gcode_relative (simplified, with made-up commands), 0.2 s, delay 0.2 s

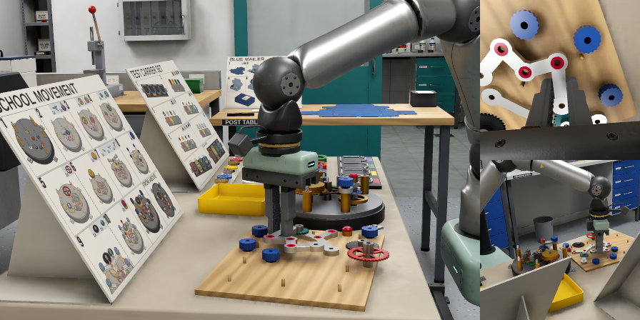R 468 403 38, 0 -1 -100, 85 -53 0, 13. Base. Camera 410 1383 337, 12 -97 -19, -99 -12 -2

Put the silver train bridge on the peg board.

G91 G1 X-0.4 Y0.4 Z-2.9 A0.0 B0.0 C0.0 S0.4
